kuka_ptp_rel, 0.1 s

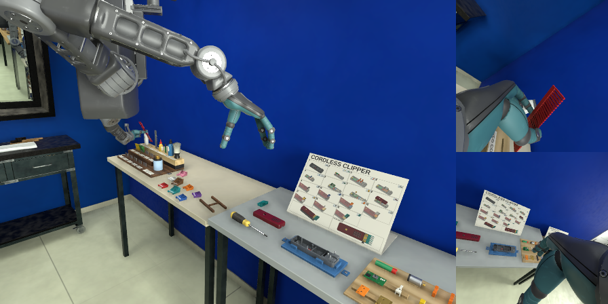R joints 38 126 -49 124 106 -34 8, 392 -509 1341, 0 0 -100, 100 0 0, 96, tips 15 -12 123, 21 106 124, 4 106 125, -13 107 122. L joints -36 27 54 47 19 30 127, 39 888 1051, 89 46 0, 45 -88 17, 19, tips 14 -24 124, 15 -70 125, 6 -45 64, -10 -43 57. Torso joints 618. Base. Camera 190 -1182 1534, 21 93 -30, 98 -21 3

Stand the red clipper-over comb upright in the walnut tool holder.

L: PTP_REL {A1 0.76, A2 0.51, A3 -0.49, A4 -1.73, A5 -0.13, A6 0.97, A7 0.10}
L: GRIP(4.1)
